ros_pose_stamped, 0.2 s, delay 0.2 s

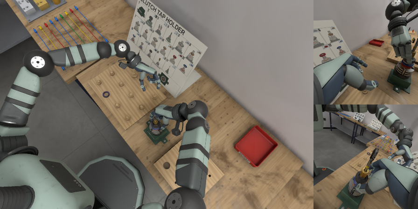R 473 -106 136, -47 6 -88, 10 100 1, 24, tips 13 14 104, 13 65 105, 5 36 62, -8 34 55. L 582 14 137, -48 -53 -70, -73 68 0, 31, tips 13 -9 104, 13 -70 105, 6 -36 62, -8 -34 56. Base. Camera 325 -253 847, 28 26 -93, 63 -77 -3
right_pose: {position: {x: 0.4733, y: -0.1055, z: 0.1362}, orientation: {x: -0.045, y: -0.969, z: -0.017, w: 0.242}}
right_gripper: {position: 0.0240}
right_thumb: {thumb_x: 0.0125, thumb_y: 0.0137, thumb_z: 0.1043}
right_index: {index_x: 0.0129, index_y: 0.0645, index_z: 0.1055}
right_middle: {middle_x: 0.0055, middle_y: 0.0361, middle_z: 0.0624}
right_ring: {ring_x: -0.0082, ring_y: 0.0337, ring_z: 0.0552}
left_pose: {position: {x: 0.5820, y: 0.0142, z: 0.1375}, orientation: {x: 0.369, y: -0.845, z: 0.156, w: 0.354}}
left_gripper: {position: 0.0314}
left_thumb: {thumb_x: 0.0128, thumb_y: -0.0089, thumb_z: 0.1044}
left_index: {index_x: 0.0128, index_y: -0.0696, index_z: 0.1052}
left_middle: {middle_x: 0.0056, middle_y: -0.0364, middle_z: 0.0620}
left_ring: {ring_x: -0.0082, ring_y: -0.0340, ring_z: 0.0555}
base: {forward: 0.0000, left: 0.0000, turn_left: 0.000}

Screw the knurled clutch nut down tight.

right_pose: {position: {x: 0.4735, y: -0.1055, z: 0.1365}, orientation: {x: -0.060, y: -0.968, z: -0.021, w: 0.243}}
right_gripper: {position: 0.0164}
right_thumb: {thumb_x: 0.0125, thumb_y: 0.0187, thumb_z: 0.1043}
right_index: {index_x: 0.0129, index_y: 0.0595, index_z: 0.1055}
right_middle: {middle_x: 0.0055, middle_y: 0.0365, middle_z: 0.0619}
right_ring: {ring_x: -0.0084, ring_y: 0.0337, ring_z: 0.0545}
left_pose: {position: {x: 0.5822, y: 0.0145, z: 0.1372}, orientation: {x: 0.369, y: -0.845, z: 0.156, w: 0.354}}
left_gripper: {position: 0.0312}
left_thumb: {thumb_x: 0.0126, thumb_y: -0.0091, thumb_z: 0.1044}
left_index: {index_x: 0.0130, index_y: -0.0697, index_z: 0.1052}
left_middle: {middle_x: 0.0056, middle_y: -0.0364, middle_z: 0.0621}
left_ring: {ring_x: -0.0082, ring_y: -0.0340, ring_z: 0.0556}
base: {forward: -0.0001, left: 0.0002, turn_left: 0.000}
